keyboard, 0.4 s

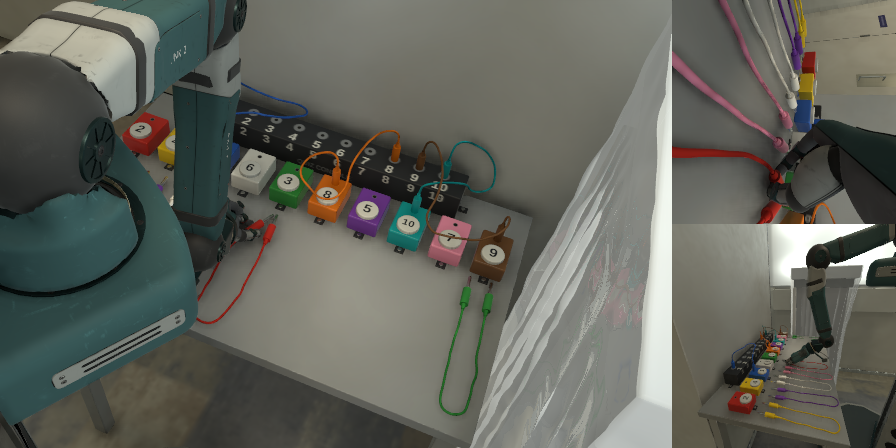R -71 921 796, 60 70 37, -48 -5 88, 4, tips 13 33 124, 16 59 126, 6 44 72. Base. Camera 1653, 7 75 66, 100 -9 0

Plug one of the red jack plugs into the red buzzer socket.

> x4 thumb 0 2 -1 index 0 -2 -2 middle 0 0 -2
